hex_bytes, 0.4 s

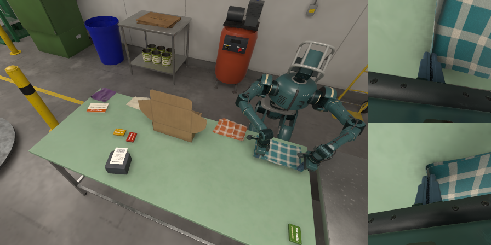R 500 1004 639, 8 100 -3, 35 0 94, 2. L 737 1006 550, -13 99 5, 36 -1 93, 2. Base. Camera 1857, 2 74 68, 100 -2 0

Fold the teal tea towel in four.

8027DA848800800800FFF7F47D283C800800800FFF800800800
